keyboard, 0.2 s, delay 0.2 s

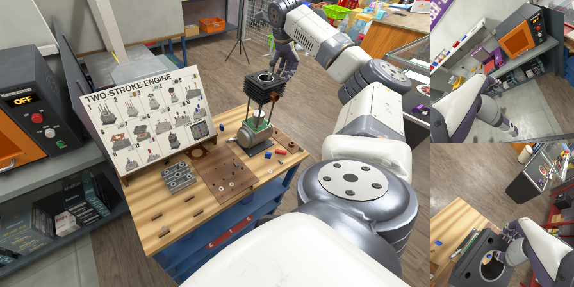R 218 362 672, -26 94 -22, 77 33 54, 26, tips 15 27 124, 23 68 125, 3 68 125, -13 66 122, -28 64 110. L -575 170 -158, 0 100 0, 70 0 -72, 96, tips 15 12 123, 21 -106 124, 4 -106 125, -13 -107 122, -28 -104 102. Base. Head -44 47. Camera 686, 0 73 68, 100 0 0

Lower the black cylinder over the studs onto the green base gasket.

R> f5 x15
